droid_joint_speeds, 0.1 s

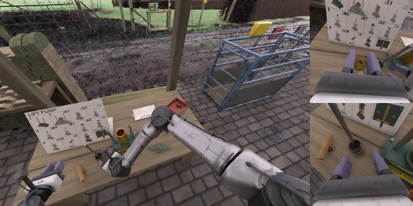R joints 74 10 -124 90 3 -60 -66, 555 33 824, 80 24 -55, 29 -96 0, 59. L joints 75 51 -106 104 -14 -32 -79, 618 211 952, 85 -37 -37, -40 -92 1, 30. Torso joints 374. Base. Camera 219 -53 1522, 50 -45 -74, -66 -75 0

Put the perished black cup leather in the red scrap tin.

[-0.07, 0.02, -0.04, -0.37, -0.88, 0.72, 0.22, 0.38, 0.00, 0.00, 0.00, 0.00, 0.00, 0.00, 0.00, 0.71, 0.000, 0.000, 0.000, 0.00]
